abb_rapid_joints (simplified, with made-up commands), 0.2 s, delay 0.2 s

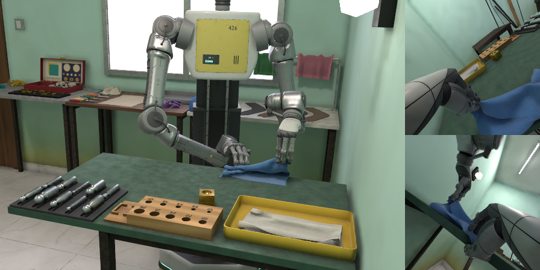R joints 27 12 -103 82 -66 -96 115, 430 71 781, 83 8 -56, 56 6 83, 33, tips 15 26 134, 25 74 135, 6 77 136, -11 74 132. L joints 0 15 -20 127 8 -71 9, 533 186 861, 23 -8 -97, -92 31 -24, 0, tips 17 -41 135, 26 -53 135, 7 -53 136, -11 -51 132. Torso joints 768. Base. Camera 1780 -116 1303, -96 3 -28, 2 100 2
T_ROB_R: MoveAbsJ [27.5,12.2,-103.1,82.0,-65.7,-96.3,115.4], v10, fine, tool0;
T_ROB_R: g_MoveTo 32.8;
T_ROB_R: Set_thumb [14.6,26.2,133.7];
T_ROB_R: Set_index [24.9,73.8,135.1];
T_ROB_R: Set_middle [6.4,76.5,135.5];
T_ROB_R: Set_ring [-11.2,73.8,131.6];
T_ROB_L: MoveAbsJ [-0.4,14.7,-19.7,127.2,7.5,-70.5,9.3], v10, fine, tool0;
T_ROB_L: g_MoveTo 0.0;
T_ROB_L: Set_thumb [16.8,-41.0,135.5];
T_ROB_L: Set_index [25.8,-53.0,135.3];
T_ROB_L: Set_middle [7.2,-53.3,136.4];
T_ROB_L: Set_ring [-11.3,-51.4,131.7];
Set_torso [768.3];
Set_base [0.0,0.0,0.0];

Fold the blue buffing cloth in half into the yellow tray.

T_ROB_R: MoveAbsJ [27.5,12.1,-103.2,81.9,-65.7,-96.3,115.4], v10, fine, tool0;
T_ROB_R: g_MoveTo 21.8;
T_ROB_R: Set_thumb [15.3,31.6,133.8];
T_ROB_R: Set_index [25.0,70.0,134.8];
T_ROB_R: Set_middle [6.4,73.5,135.0];
T_ROB_R: Set_ring [-11.2,68.6,131.5];
T_ROB_L: g_MoveTo 0.6;
T_ROB_L: Set_thumb [18.9,-60.0,128.4];
T_ROB_L: Set_index [22.2,-43.7,132.1];
T_ROB_L: Set_middle [6.3,-46.6,133.0];
T_ROB_L: Set_ring [-11.3,-52.2,131.7];
Set_base [0.0,0.1,0.0];
